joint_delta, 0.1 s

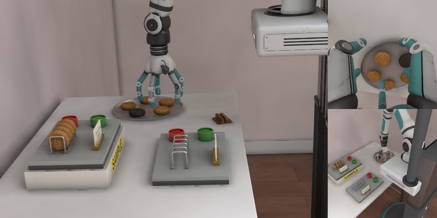R joints 19 43 119 1 17 16, 465 -141 66, 0 0 -100, 80 -59 0, 123, tips 0 -69 147, 67 -21 147, 41 56 147, -41 56 147, -66 -21 147. Torso joints 856. Base. Camera 234 1607 617, 12 -94 -32, -99 -11 -6

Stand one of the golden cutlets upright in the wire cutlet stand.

R499500500499499500504t500490499i513496497m491487500r493511497l515505500 B500500500
